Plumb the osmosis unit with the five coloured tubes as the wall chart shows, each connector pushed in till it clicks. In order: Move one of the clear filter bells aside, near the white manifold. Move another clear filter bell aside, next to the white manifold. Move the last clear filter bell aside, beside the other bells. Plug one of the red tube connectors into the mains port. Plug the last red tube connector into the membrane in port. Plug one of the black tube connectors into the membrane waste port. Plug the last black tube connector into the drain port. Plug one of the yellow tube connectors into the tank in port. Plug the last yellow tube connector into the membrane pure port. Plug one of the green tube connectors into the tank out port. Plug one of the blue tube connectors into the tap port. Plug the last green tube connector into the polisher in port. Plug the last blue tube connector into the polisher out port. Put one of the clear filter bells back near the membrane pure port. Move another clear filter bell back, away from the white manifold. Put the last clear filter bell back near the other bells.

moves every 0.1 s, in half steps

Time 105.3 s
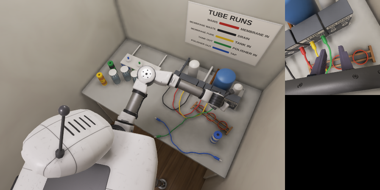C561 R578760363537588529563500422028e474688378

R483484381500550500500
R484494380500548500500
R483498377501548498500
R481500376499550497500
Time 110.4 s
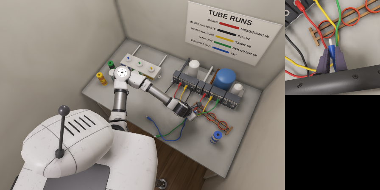C561 R540778363541588526554500416013e440698388

R520504618502454501500
R521510610502456501500
R524518595500460500500
R525524578500464500500
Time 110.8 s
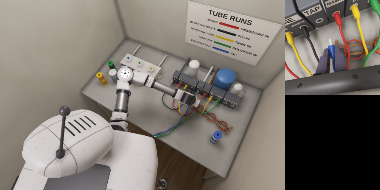C561 R545780385530588537577500437013e443702388

R523522555502474501500
R518516533503484499500
R508508515501492498500
R502502505500496500500
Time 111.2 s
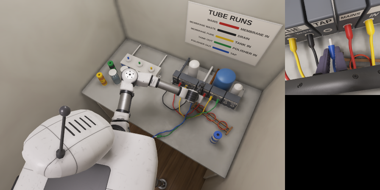C561 R548783392526588541584500446013e448705388

hold
hold
hold
hold
R506500510
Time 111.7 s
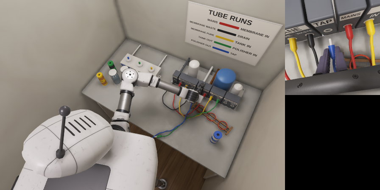C561 R548783392526588541584500446013e449705388

R512500521497500501500
R514502522
R511500519
R508500515
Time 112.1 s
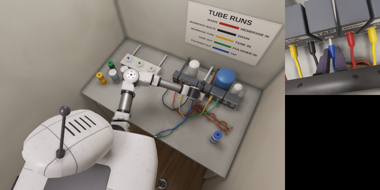C561 R551783396525588540584500446013e450706387

R508500515501500498500
R510500516e507496499
R511500519503500499500
R512500521504500497500
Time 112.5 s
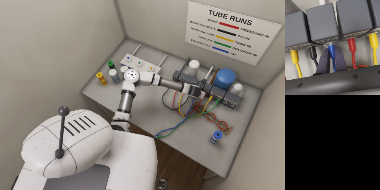C561 R552783398525588540584500446013e451706387

R512500521
R516500527
R518500528506500496500
R515500525
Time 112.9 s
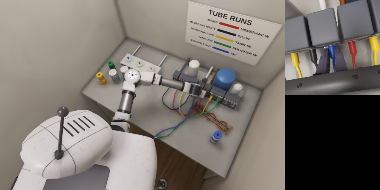C561 R553783399525589539584500446013e452706387

hold
hold
R509500518
R505500509504500495500
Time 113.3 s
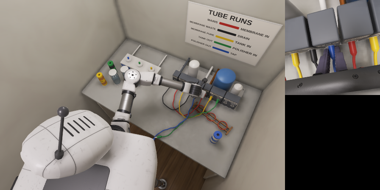C561 R553783399525588540584500446013e452706387

R501500503501500498500
R497500496
R496500494
hold
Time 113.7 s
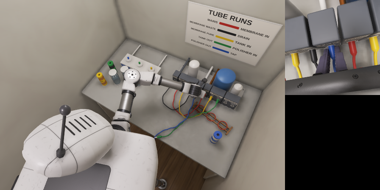C561 R553783399526588540584500446013e451706387

hold
R499500497499500502515
R500500500
hold
hold
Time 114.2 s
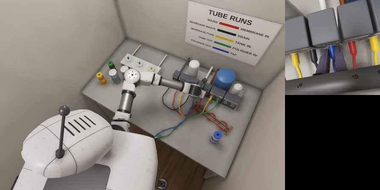C561 R553783399526588540584500446013e452706387

hold
hold
hold
hold
R497488492500506500500
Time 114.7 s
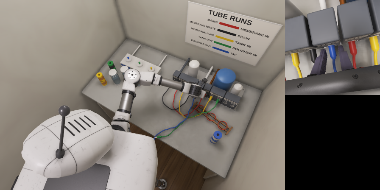C561 R553783399526588540584500446028e452706387

R491472482500516500500
R481460469500532500500
R474456457500546500516
R467464449498558499500
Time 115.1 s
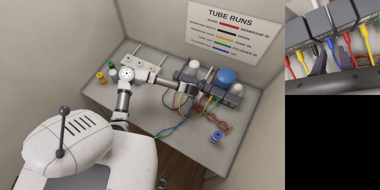C561 R549776393534588534570500429028e443701388

R466476446498566499500
R463490447498572499500
R463500447500572500500
R463504447500572500500
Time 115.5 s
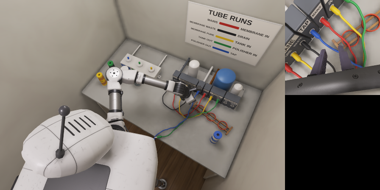C561 R541773382546588513527500404030e428699387

R463504447498572499500
R460502448498572499500
R459502447498572499500
R459504447500572500500
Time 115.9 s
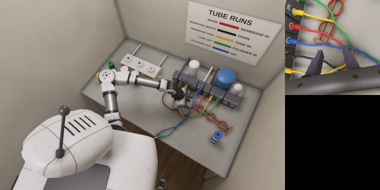C561 R533773371547588488475500403044e417702386

R458504449500572500500
R455504450500574500500
R455504450500574500500
R455504450499572502500
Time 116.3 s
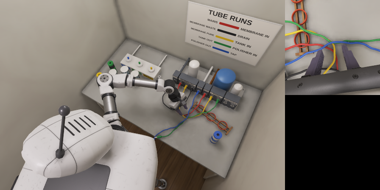C561 R523774360534588467430500429044e414709385

R454504452499572502500
R452504453498572499500
R452502453498572499500
R451502455500572500500
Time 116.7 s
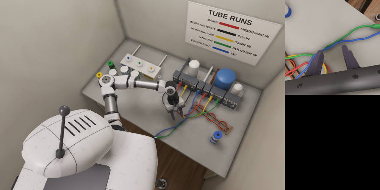C561 R513775350513588453403500474044e416713386

R452504455500572500500
R452504457499572502500
R452504457499572502500
R451502459500572500500
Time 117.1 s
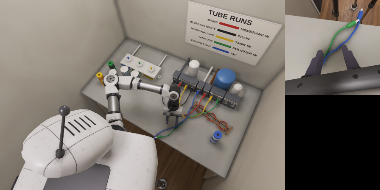C561 R502776341487588453404500526044e422714387

R452502462500570500500
R453502464500570500500
R453504464500572500500
R455506463499572502500
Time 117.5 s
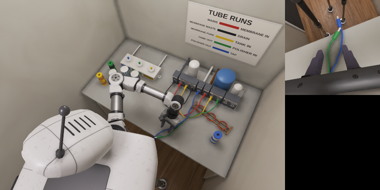C561 R492776333466588466430500572044e429713388

R460508468499570502500
R465510475500568500500
R473512483500564500500
R485514491500550500500
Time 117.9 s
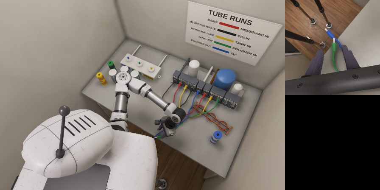C561 R484778328453588487473500596044e440713389

R493514497500534500500
R497508501500516500500
hold
R500500500500500500500
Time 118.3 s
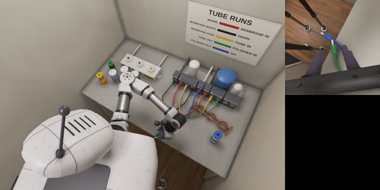C561 R483780328452588495489500599044e443713388

hold
R500502500500500500479
R498512499
R496526498
R494538499
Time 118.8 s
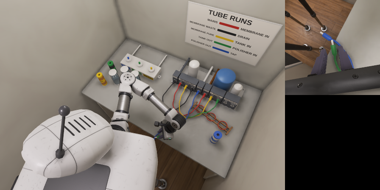C561 R483784327452587495489500599023e444715388

R494544499
R496540500
R498532499
R498526499
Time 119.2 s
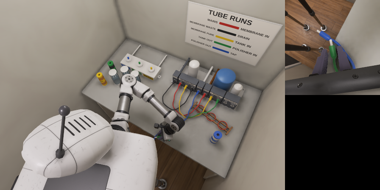C561 R482792327452587495489500599023e444719388

R498522499
R500514500
hold
R500502500500500500477
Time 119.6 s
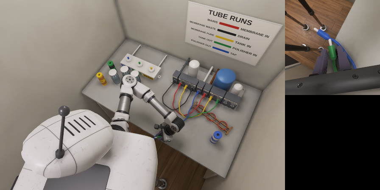C561 R482794327452587495489500599023e444720388

R500502500
hold
hold
hold
hold
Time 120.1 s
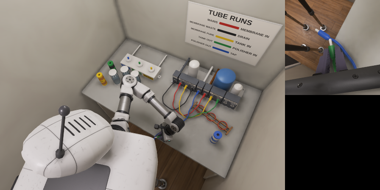C561 R482794327452587495489500599013e444720388

R503484499498496499500
R507462499498492499500
R514434498500482500500
R526416492499470502500
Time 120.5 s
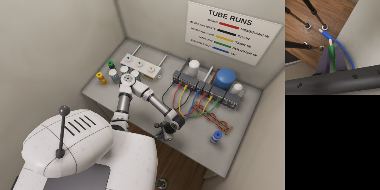C561 R483787327453588491482500598013e442717388

R544406481499454502500
R562406472500442500500
R575418463500432500500
R581434454500428500500
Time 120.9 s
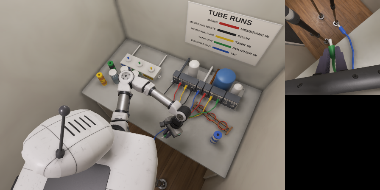C561 R495768321460588474446500584013e445710388

R584450453500428500500
R587458452500428500500
R588460455498428499500e524472496
R588462455498428499500
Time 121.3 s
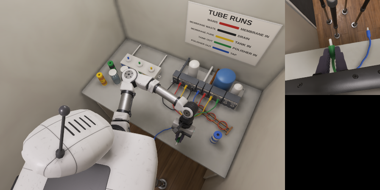C561 R513758311478587457411500546013e451705387

R589464458500428500500
R589464460500428500500
R587464470501428498500
R584468482501428498500
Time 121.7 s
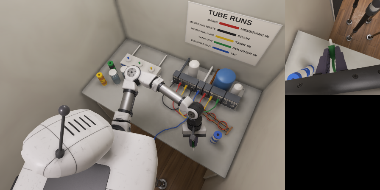C561 R531750302502588452400500495013e457696385

R580474498501426498500
R578478513501426498500
R572482530501428498500e501448485
R567486545501428498500e501468489
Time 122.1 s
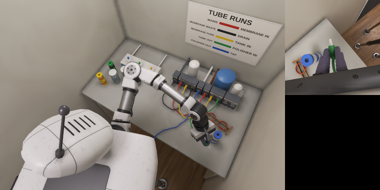C561 R547745304526588460416500445013e459683381

R563492563501428498500e500490496
R562496576500428500500e502504501
R557498585500428500500e504504500
R555500590501428498500e510502498
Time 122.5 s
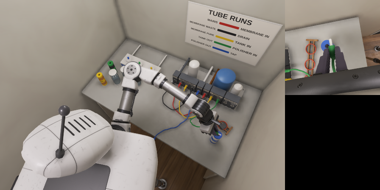C561 R561743319543587478455500411013e459683381

R552500591503428499500e514502498
R549502592502428501500
R549508592502428501500e534500489
R548514589500430500500e541518493
